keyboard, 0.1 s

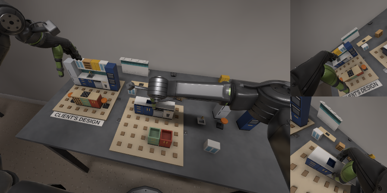R 49 475 402, 0 100 0, 21 0 98, 44, tips 15 17 124, 23 76 125, 6 76 125, -10 43 56, -22 42 51. L -295 283 431, 0 100 -1, -19 -1 -98, 96, tips 15 12 123, 21 -106 124, 4 -106 125, -13 -107 122, -28 -104 102. Base. Head 12 47. Camera 579, 0 73 68, 100 0 0

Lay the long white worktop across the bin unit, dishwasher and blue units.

R> f2 x15
